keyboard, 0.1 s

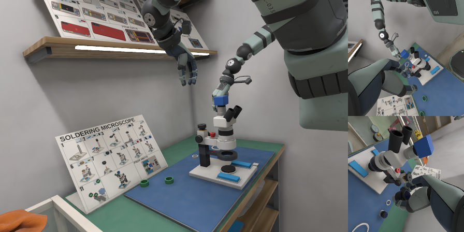R 199 149 893, -6 95 29, -76 15 -64, 23, tips 12 20 104, 20 55 106, 5 57 105, -8 36 47. L 41 5 594, 1 100 0, -59 1 -81, 30, tips 12 -18 105, 20 -60 105, 5 -61 105, -9 -34 55. Base. Camera 420, -2 18 98, 99 11 0

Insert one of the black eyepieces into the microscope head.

R> d9 r14 s14 i1 q3 x15
